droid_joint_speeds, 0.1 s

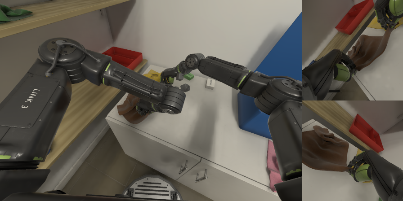R joints 85 27 -91 71 100 -48 -22, 606 -58 124, 4 4 -100, 50 86 5, 0, tips 16 45 122, 25 57 125, 4 56 125, -12 52 122, -28 53 110. L joints 101 5 -108 109 73 -105 147, 414 24 135, 5 5 -100, -71 -71 -6, 0, tips 15 -44 122, 18 -61 126, 5 -57 125, -12 -53 121, -27 -55 109. Torso joints 386. Base. Head 3 49. Camera 102 3 572, 66 3 -75, 5 -100 0

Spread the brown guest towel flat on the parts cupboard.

[0.00, 0.17, 0.08, 0.11, 0.09, -0.01, -0.04, 1.00, 0.000, 0.000, 0.000, 0.000, 0.000, 0.000, 0.000, 0.000, 0.000, 0.000, 0.000, 0.000, 0.000, 0.000, 0.000, 0.21, -0.09, -0.08, -0.03, 0.14, 0.14, -0.07, 1.00, 0.000, 0.000, 0.000, 0.000, 0.000, 0.000, 0.000, 0.000, 0.000, 0.000, 0.000, 0.000, 0.000, 0.000, 0.000, 0.017, 0.000, 0.000, 0.00, 0.00, 0.00]
